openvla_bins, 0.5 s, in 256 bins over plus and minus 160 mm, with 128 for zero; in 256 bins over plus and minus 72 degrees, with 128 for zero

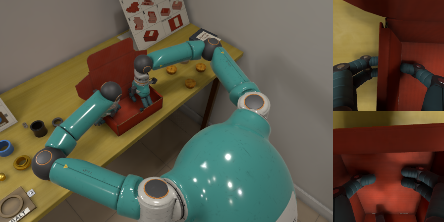R -124 -24 1147, -15 66 74, 68 61 -41, 44, tips 0 -31 130, 12 29 129, -12 30 131. L -262 31 1083, -31 42 86, 73 -47 49, 26, tips 0 29 130, 12 -15 131, -12 -14 131. Base. Camera 883, 5 -63 -78

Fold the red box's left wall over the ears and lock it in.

128 128 128 128 128 128 123 128 128 128 128 128 128 128 129 128 128 128 128 128 128 128 0 128 113 121 128 142 121 128 140 121 128 128 128
